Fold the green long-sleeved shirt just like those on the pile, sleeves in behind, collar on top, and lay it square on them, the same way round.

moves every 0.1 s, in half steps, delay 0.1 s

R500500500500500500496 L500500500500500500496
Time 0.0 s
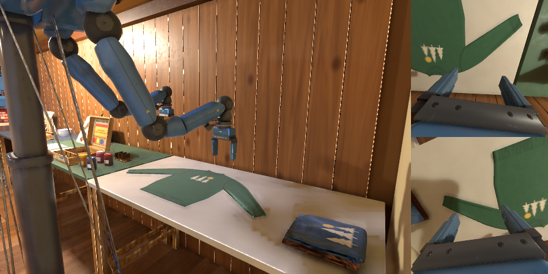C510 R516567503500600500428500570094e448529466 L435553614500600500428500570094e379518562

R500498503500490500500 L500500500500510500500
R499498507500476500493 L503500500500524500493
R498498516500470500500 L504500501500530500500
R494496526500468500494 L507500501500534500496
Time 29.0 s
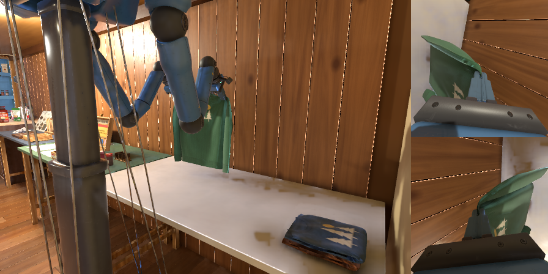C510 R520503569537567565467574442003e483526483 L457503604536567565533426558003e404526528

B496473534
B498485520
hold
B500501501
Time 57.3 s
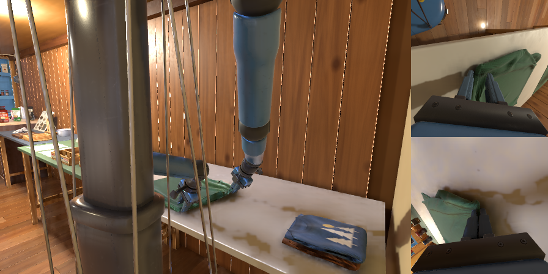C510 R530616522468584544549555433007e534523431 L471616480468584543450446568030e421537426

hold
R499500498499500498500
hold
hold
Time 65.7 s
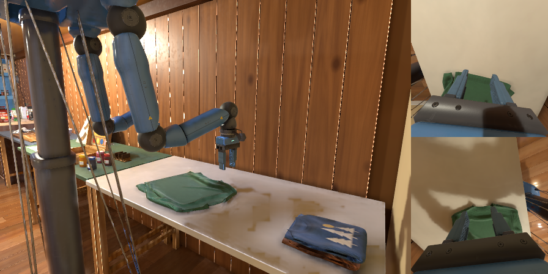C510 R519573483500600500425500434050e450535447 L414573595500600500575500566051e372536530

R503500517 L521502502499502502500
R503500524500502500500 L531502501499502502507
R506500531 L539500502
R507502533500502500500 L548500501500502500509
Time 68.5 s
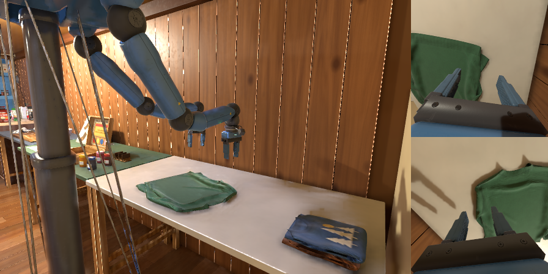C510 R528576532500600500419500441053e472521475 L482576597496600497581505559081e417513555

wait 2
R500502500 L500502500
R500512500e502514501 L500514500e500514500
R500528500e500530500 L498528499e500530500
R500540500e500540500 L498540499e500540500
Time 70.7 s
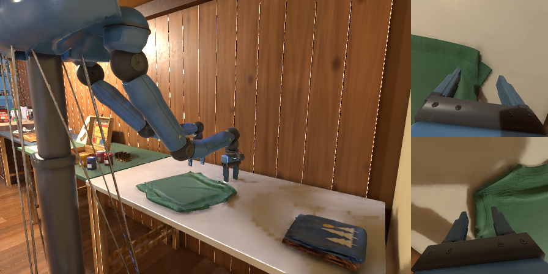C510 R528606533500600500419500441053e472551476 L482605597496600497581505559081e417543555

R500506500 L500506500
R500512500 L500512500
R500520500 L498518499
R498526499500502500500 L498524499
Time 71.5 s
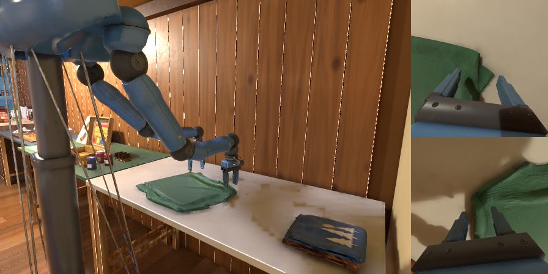C510 R528613533500600500419500442053e472551476 L481613597496600497581505559081e418542555

R500520500 L500520500
R500512500 L500512500
R498506499 L498506499
hold
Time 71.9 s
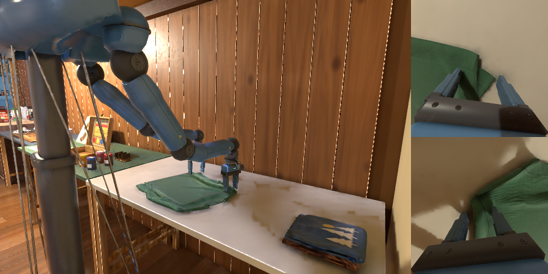C510 R528618533500600500419500442053e472551476 L481618597496600497581505559081e419541556

hold
hold
R500500500 L500502500
R500502500 L500504500
L501506498
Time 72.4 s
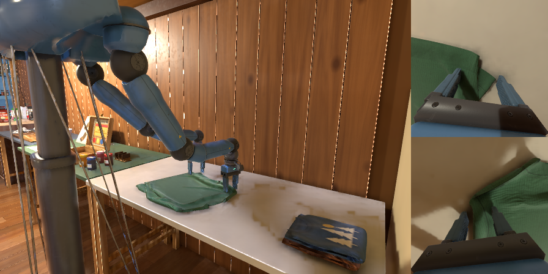C510 R528619533500600500419500442053e472551476 L481619597496600497581505559081e419541556

L499506497
R500502500500500500497 L500504500498502499492
hold
L500500500500500500500
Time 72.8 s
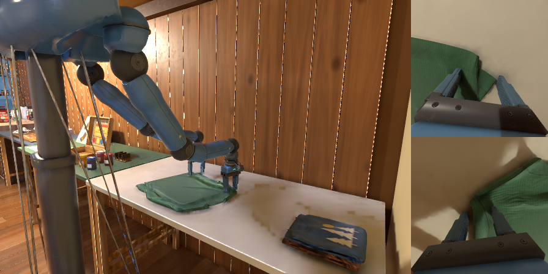C510 R528619533500600500419500442053e472551476 L481620596496600497581505559081e419541556

R500502500 L498502499
hold
L500504500
R498500499500500500496 L498506499500500500493
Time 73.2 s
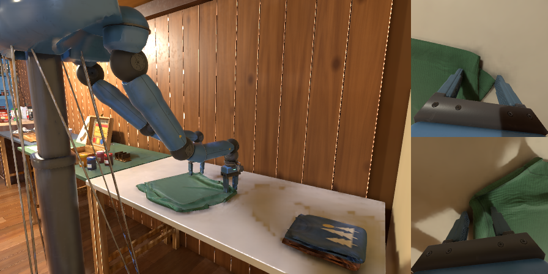C510 R528620533500600500419500442050e472551476 L481620596496600497581505559073e419540556

R498502499 L495506497
R498504499500500500495 L493506496499500502493
R497502498 L492506494
R497502498500500500495 L490506493499500502493
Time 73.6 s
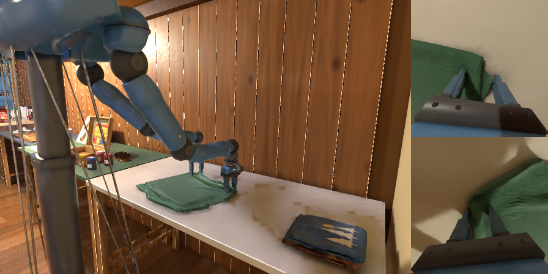C510 R528620532500600500419500442041e472551476 L481620596496600497581505559060e419541556

R497502498 L490506493
R497504498500500500496 L492506494499500502493
R497504498 L492506494
R497504498500500500495 L492506494500500500494
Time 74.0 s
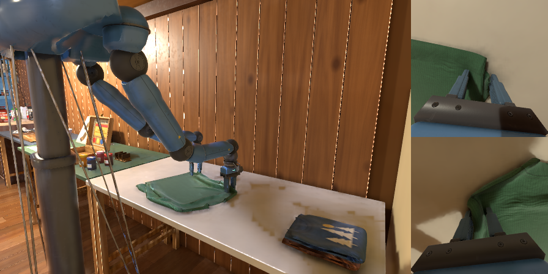C510 R527620532500600500419500442032e471552475 L480620595496600497581505558047e417542555

R495504497 L492506494
R497506498500500500496 L493508496500500500493
R497506498 L493508496
R497506498500500500495 L493508496500500500493
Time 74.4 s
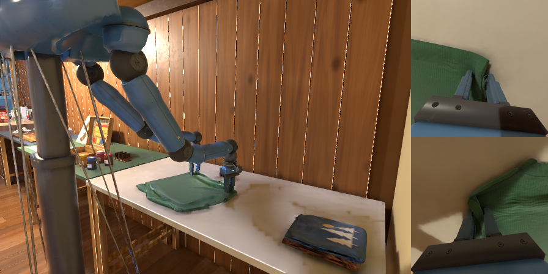C510 R526620531500600500419500442023e471552475 L479620594496600497581505558033e416544554

R497506498 L493508496
R497506498500500500495 L493508496500500500494
L492508494
R497508498500500500496 L493508496499500502493
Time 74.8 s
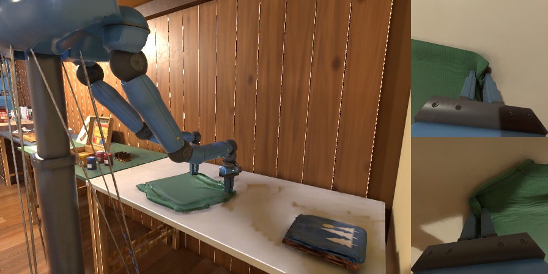C510 R525620531500600500419500441013e470553474 L478620594496600497581505558020e414546553

R495506497 L493506496
R497506498497500501497 L495508497502500501495
R497506498 L493508496
R497506498500500500500 L493508496500500500495
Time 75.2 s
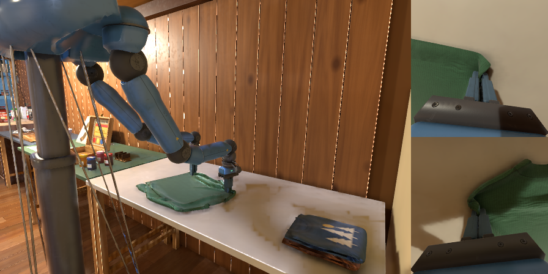C510 R525620530500600500419500441006e469553474 L477620593496600497581505558009e413547552

R495506497 L492508494
L492508494
R495506497 L492506494
R495506497 L491508496
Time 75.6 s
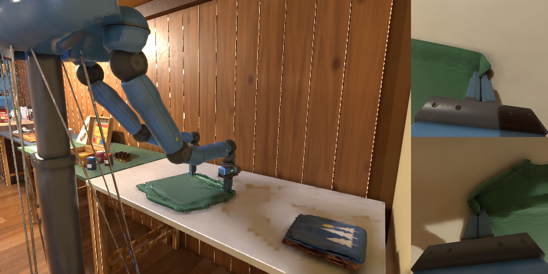C510 R524620530500600500419501441006e469554473 L476620592496600497581505558006e412548551

hold
hold
L497508498
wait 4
R498502496502500497500 L497506498502500497500
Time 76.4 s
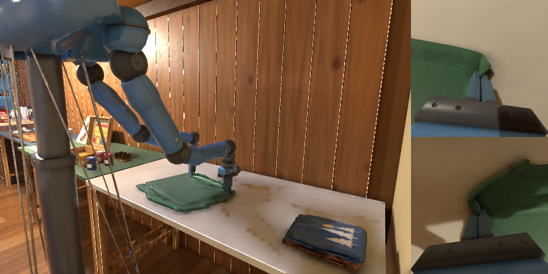C510 R524620530500600500419500441006e468554473 L475620592496600497581505558006e411549551

R498498496504500493500 L496502499506500494500
R497494498506500492500 L494496498507500493500
R497488498506500492490 L495490497507500490500
R497482498506500492500 L495482497507500490500
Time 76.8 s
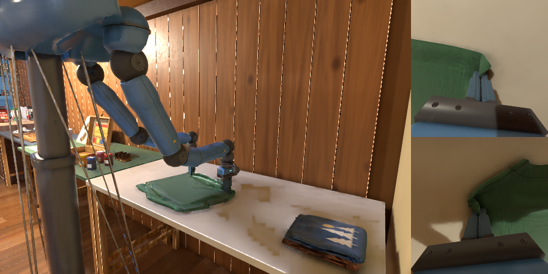C510 R524620529504600503419505442006e466556470 L475620592500600500581500559006e408552548

R496480495506500492500 L492478497508498491500
R494478494507500490500 L491480496508498491500
R493478493507500490500 L492480494506500492500
R492482494506500492500 L492482494506500492500
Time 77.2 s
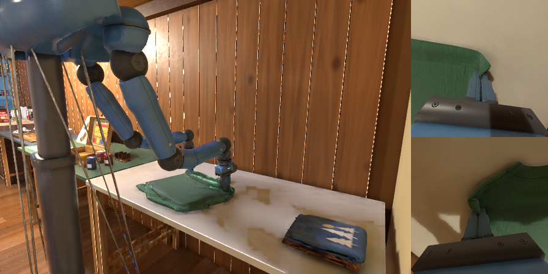C510 R523615529511599508420514442005e461559466 L473615591508600506580490559006e401556544

R492486494506498492500 L491484496508500491500
R493488493507498490500 L492488494509500489500
R493488493509500489500 L492490494509500487500
R491488492509502489500 L490490493510500485500
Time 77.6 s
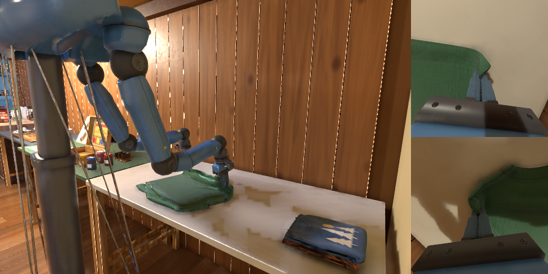C510 R521612527518598513421522442005e456562461 L471612590515598511579482558006e395560540

R488488489508500488500 L488488492509500487500
R486488488509500487500 L487490491511500488500
R485490490509500487500 L487492491511500488500
R485492490508500488500 L487492491509500487500
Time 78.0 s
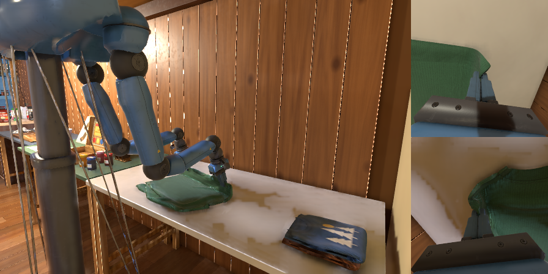C510 R519609525527594519424533444005e450564455 L469610588524595518577469556006e387563535

R486492488508500488500 L487492491510500485500
R486494488508500488500 L487494491510500485500
R485496490509500489500 L487496491509500487500
R487498491511500488500 L487498491511500488500
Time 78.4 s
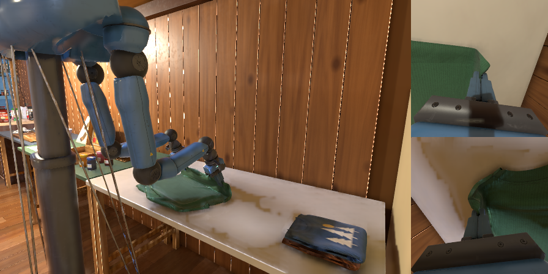C510 R515607523535590525427543447005e443566448 L466608586534591525573458554006e378565529

R486500488509500487500 L487502491511500488500
R485504487509500487500 L487506491509500487500
R483508489509500487500 L485506490509500487500
R485508490509500487500 L485508490509500487500
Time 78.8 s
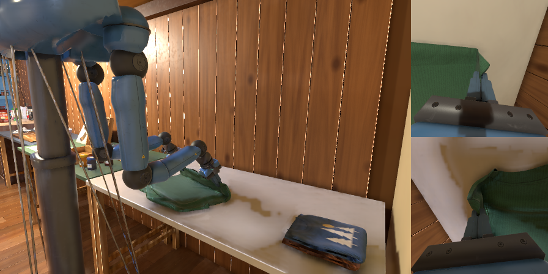C510 R512608520543585531432553450005e437567440 L463609584543585531569447550006e370566524

R485508490509500487500 L485510490511500488500
R486508488509500487500 L487510491511500488500
R489508491509500489500 L491506492509500487500
R493506496509500489500 L493504496509500487500
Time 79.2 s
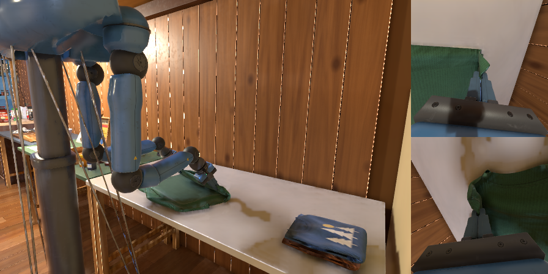C510 R509609518551578537438563454005e431566432 L460611582550578537563437546006e362567519

R495502497508500488500 L497502498509500487500
R497500498506500492500
hold
hold
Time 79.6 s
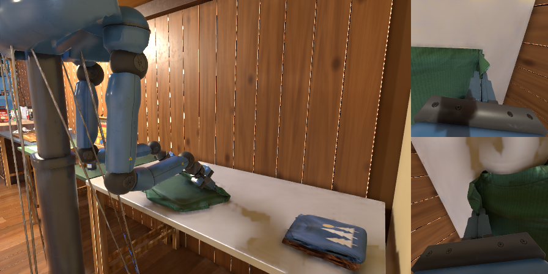C510 R508610517557571541442570458005e428565428 L459611581556572541558430542006e357566516

R502500501
hold
hold
L500498500501500498500
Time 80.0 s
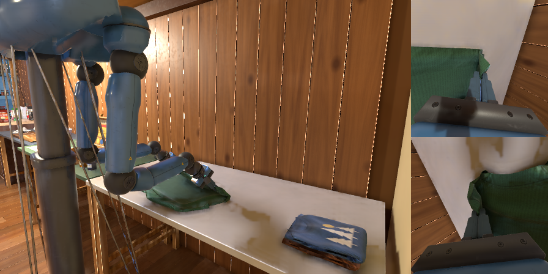C510 R508610517557571541442570458005e428566428 L459611581556572541558430542006e357566516

hold
hold
R500502500 L500502500
R500506500 L500506500
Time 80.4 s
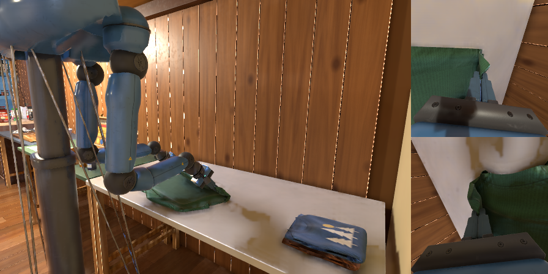C510 R508610517557571541442570458005e428566428 L459611581557571541557430542006e357566516

R500510500 L502508501
R500512500501500498500 L502512501503500499500
R500512500 L502514501
R500512500 L503512502
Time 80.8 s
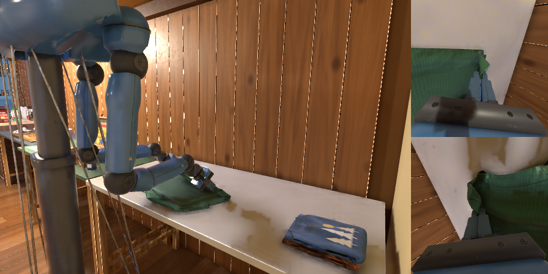C510 R508613517557571541443571458005e428566428 L459613581557571542557429541006e357566516

R502510501 L502508504
R502506501500500500510 L501506503
R500504500500500500504 L500502500501500498500
R500502500500500500512
